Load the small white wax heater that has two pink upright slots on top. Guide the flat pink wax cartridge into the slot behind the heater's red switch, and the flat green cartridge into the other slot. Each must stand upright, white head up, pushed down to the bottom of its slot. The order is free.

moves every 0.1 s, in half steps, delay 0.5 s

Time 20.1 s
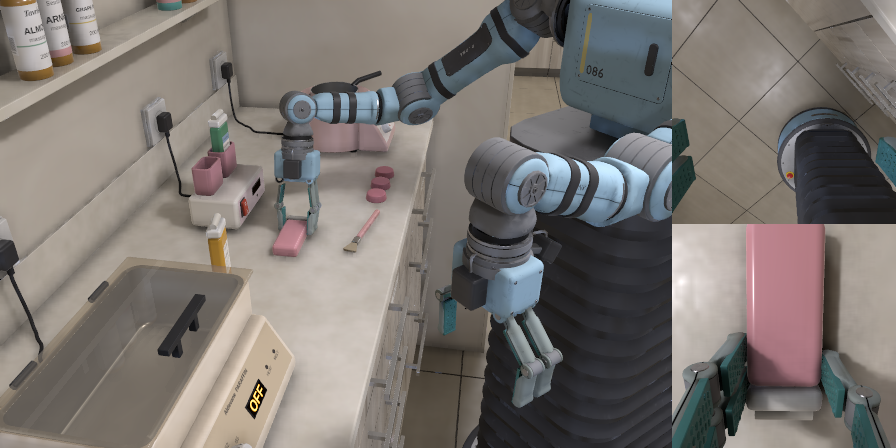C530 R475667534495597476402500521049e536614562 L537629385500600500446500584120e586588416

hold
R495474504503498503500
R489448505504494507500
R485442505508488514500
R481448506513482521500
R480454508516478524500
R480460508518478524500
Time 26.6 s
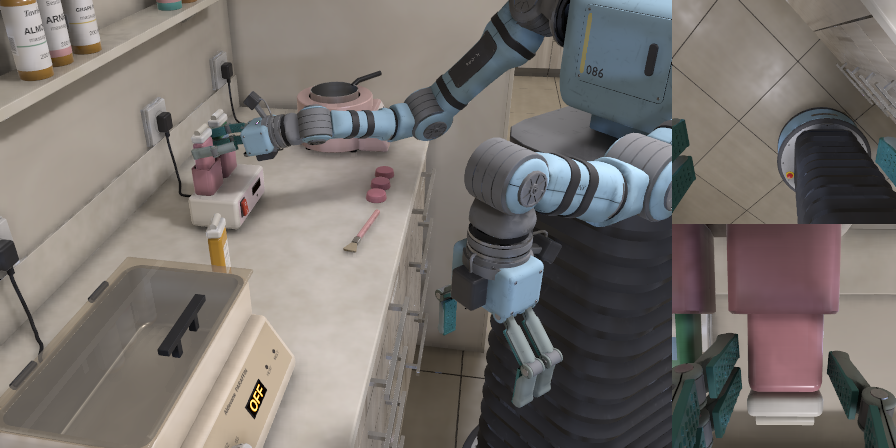C530 R431630549405525521478500402063e542621559 L537629385500600500446500584120e586588416

R587462482
R590458479
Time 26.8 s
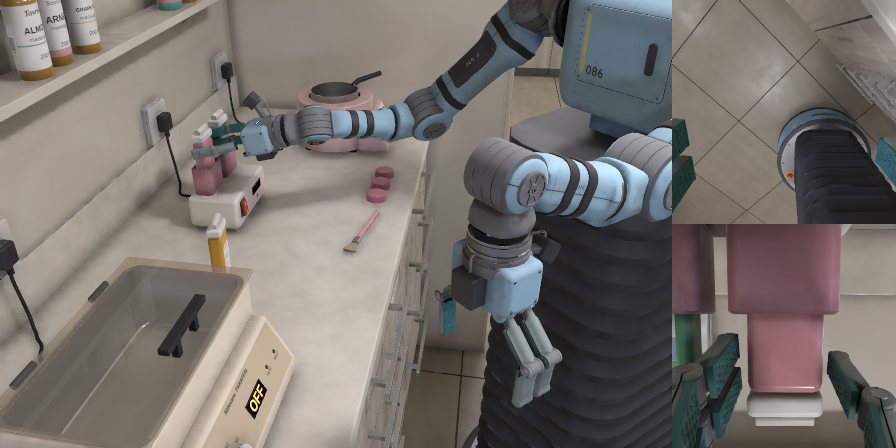C530 R432630549405525521478500402063e542621559 L537629385500600500446500584120e586588416

R584460481
R570468483
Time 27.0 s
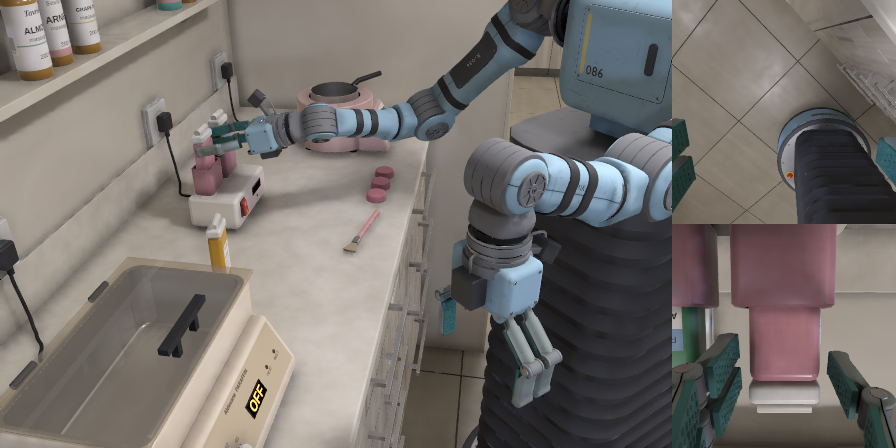C530 R437628547405525521478500402063e545622561 L537629385500600500446500584120e586588416

R549478489
R527488494
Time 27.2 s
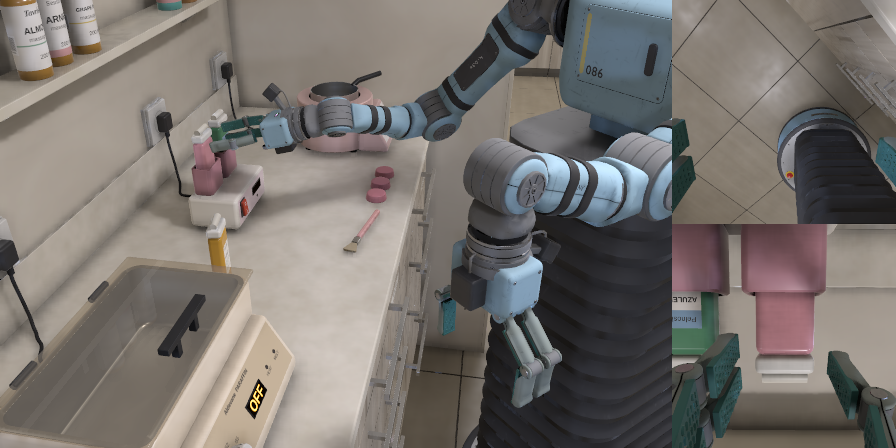C530 R446624545405525521479500402063e550624566 L537629385500600500446500584120e586588416

hold
hold
